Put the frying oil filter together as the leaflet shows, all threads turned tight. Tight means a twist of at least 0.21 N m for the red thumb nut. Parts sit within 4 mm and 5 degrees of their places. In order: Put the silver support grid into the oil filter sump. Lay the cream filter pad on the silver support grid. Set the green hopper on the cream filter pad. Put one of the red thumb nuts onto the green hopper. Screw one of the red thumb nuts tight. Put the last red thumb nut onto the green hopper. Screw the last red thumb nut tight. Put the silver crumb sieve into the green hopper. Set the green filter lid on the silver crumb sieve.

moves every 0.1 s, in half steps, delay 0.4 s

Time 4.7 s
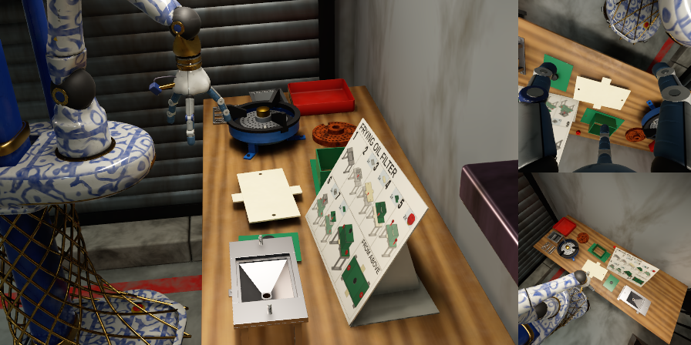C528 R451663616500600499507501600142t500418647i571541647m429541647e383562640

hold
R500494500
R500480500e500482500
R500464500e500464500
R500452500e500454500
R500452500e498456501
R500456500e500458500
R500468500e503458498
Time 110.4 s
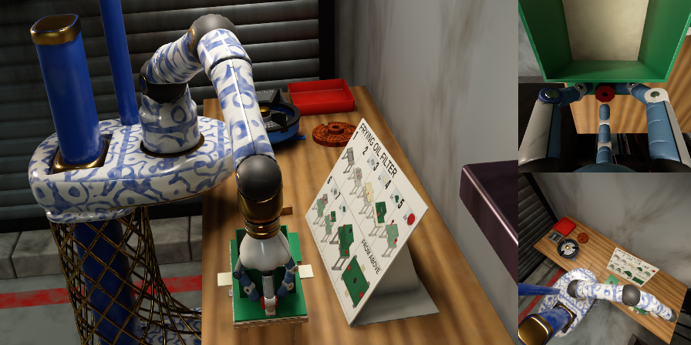C528 R492688483500600499590500457040t500472647i524514646m476514647e472589555

R582498504496452474500
R570500504495460477500
R556500504498468480500
R536500502499478487500
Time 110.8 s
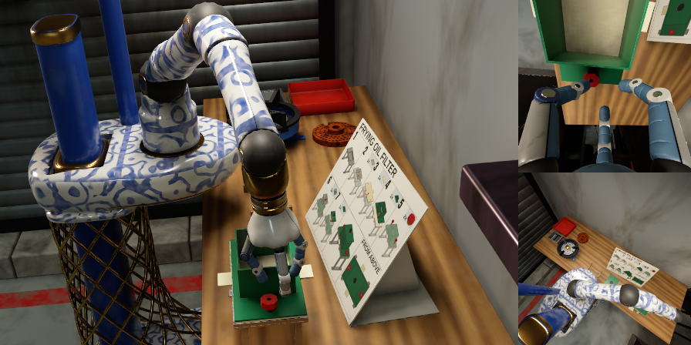C528 R503679484510599499596490476056t500463647i531518647m469518647e470586556

R522500501499488491500
R510500501500494496500
R503500501499498498500
R500500500
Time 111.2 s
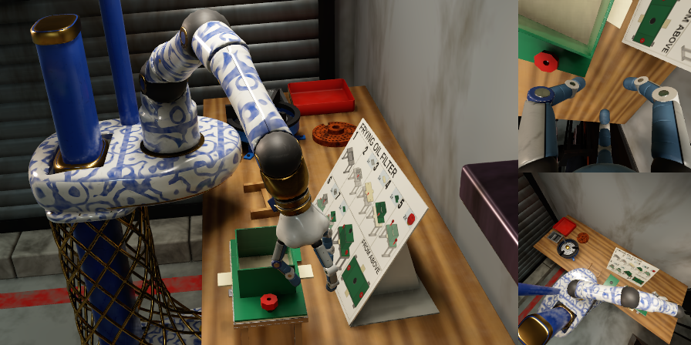C528 R517679485525597501597475503064t500460647i534520647m466520647e469590553

hold
Rt500498500i503501500m497501500
Rt500492500i508504500m492504500
Rt500487500i512507500m488507500
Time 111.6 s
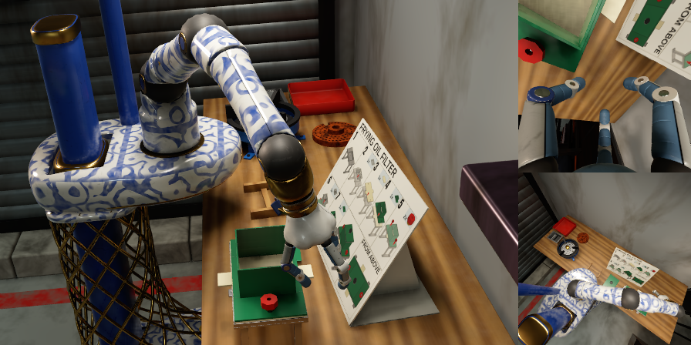C528 R519679485527596502596473507064t500460647i534520647m466520647e469590552

Rt500483500i515509500m485509500
Rt500482500i516510500m484510500
Rt500482500i516510500m484510500
Rt500483500i516509500m484509500
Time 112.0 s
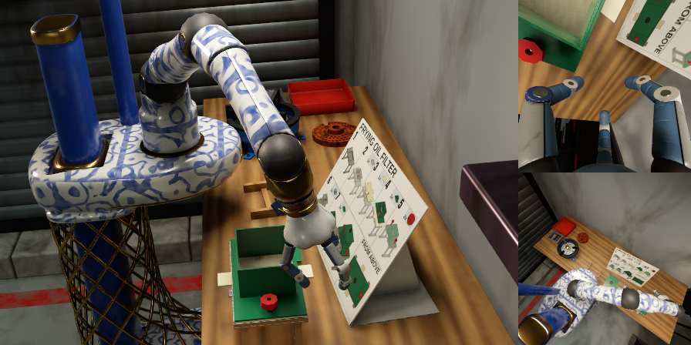C528 R519679485527596502596473507077t500453647i540523647m460523647e469590552

Rt500481499i516509499m484509499
Rt500488499
R500502500
R501514502t500499500m498501500
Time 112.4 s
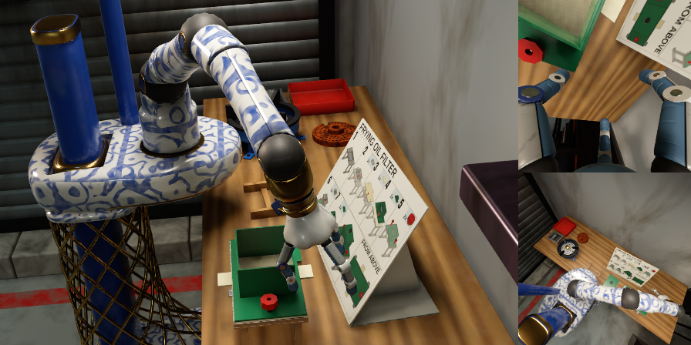C528 R519679485527596502596473507122t500430647i560535647m440535647e469590552

R504526502
R502530499
R496528493
R476518479
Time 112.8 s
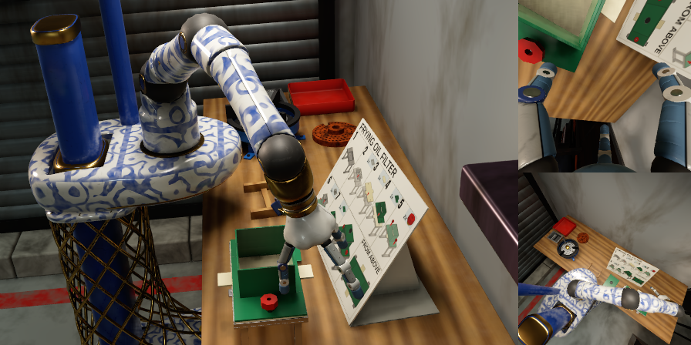C528 R519680485527596502596473507142t500418646i571541646m429541646e469590552

R457508468
R447502471
R451502488
R469500519t500494498
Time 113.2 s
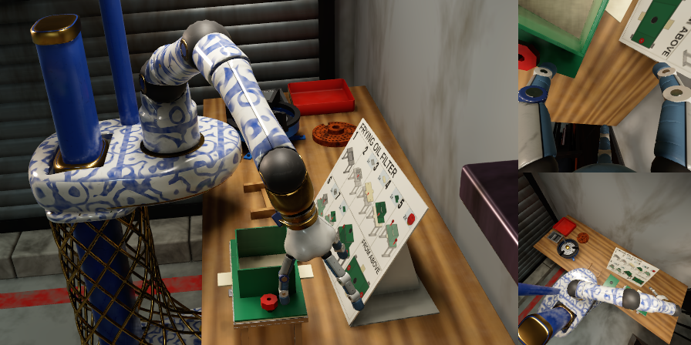C528 R518686483527596502596473507142t500418647i571541646m429541646e469594550

R494498544
R509498550t500499499
R522498548t500504501
R537498534t500508503
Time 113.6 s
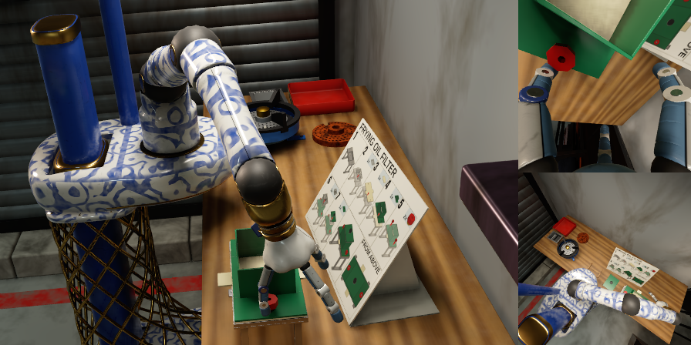C528 R508686481527596502596472507142t500418647i571541646m429541646e464592549

R544500515t500511505
R532498483t500512505
R513500455t500510504
R492500444
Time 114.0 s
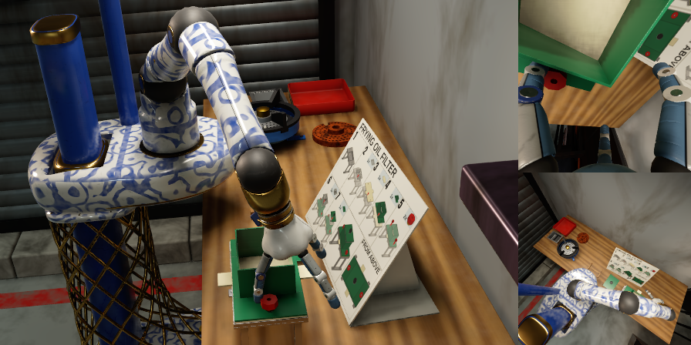C528 R511686490527596502596473507142t500410643i571541646m429541646e466586553

R480502451t500498500
R465502470t500494498
R461500489t500492497
R471500518t500490497
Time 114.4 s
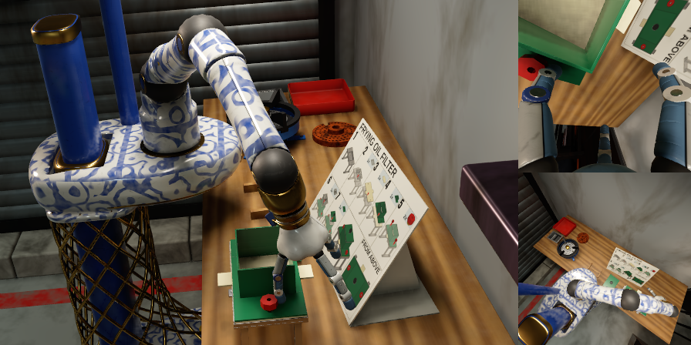C528 R515686484527596502596473506142t500427649i571541646m429541646e468593550

R492500545t500491497
R510500552t500494498
R522500548
R536498532t500505502
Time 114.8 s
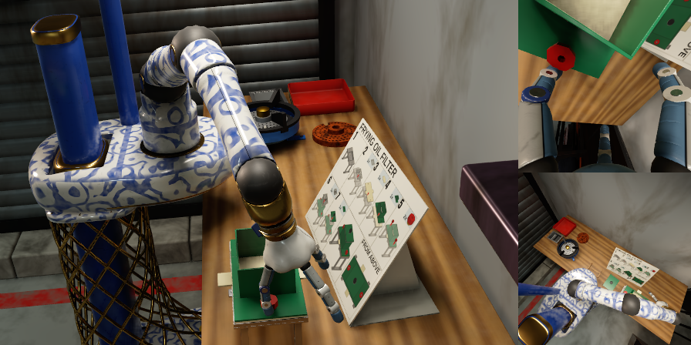C528 R508686481527596502596473507142t500420647i571541646m429541646e464592549

R542498515t500509504
R532498483t500511505
R512500453t500511504
R493502441t500507502
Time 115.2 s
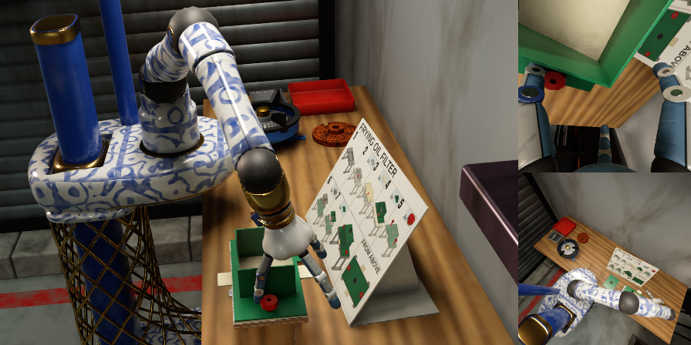C528 R511686490527596502596473507142t500409643i571541646m429541646e465586553

R479502450t500499500
R465500470499498498500t500494498
R459500487t500491498
R471502518t500490497
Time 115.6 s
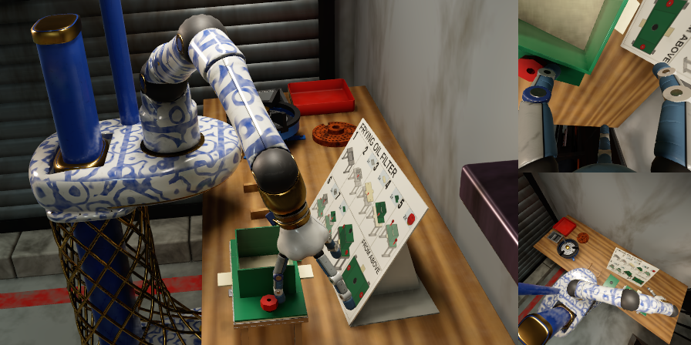C528 R516686485527596502596473506142t500425649i571541646m429541646e468590552

R491500543t500491497e501458525
R510498552t500495498
R522498548t500501500
R536500532t500506502
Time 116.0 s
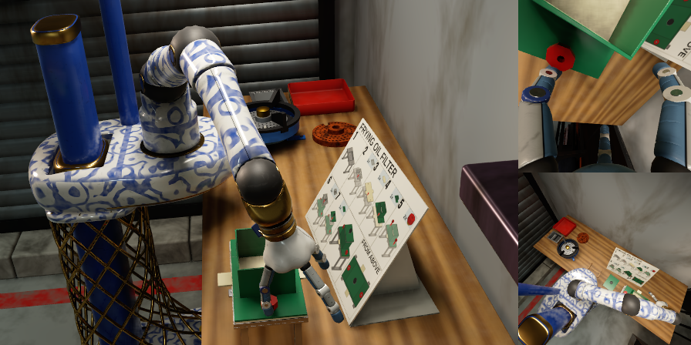C528 R509687480528596502596472507142t500422648i571541646m429541646e465594548

R543500514t500509503
R531500481t500510504
R510500454t500510504
R490500445
